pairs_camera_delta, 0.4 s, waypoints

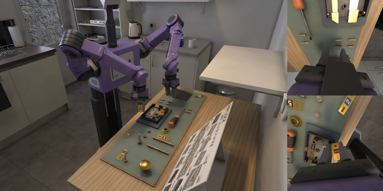R -18 76 1044, 3 87 50, -100 2 2, 26. L 174 -5 1181, 10 81 57, -73 -33 60, 37. Base. Camera 679, -3 -87 -50

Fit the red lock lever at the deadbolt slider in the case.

R: position x=+55 y=+0 z=+35 rotation rx=+0.9 ry=+25.6 rz=+14.7 grip=-10 | L: position x=+84 y=-10 z=+40 rotation rx=-1.4 ry=+10.5 rz=+8.0 | base forward=+0 left=+0 turn_left=+0.0
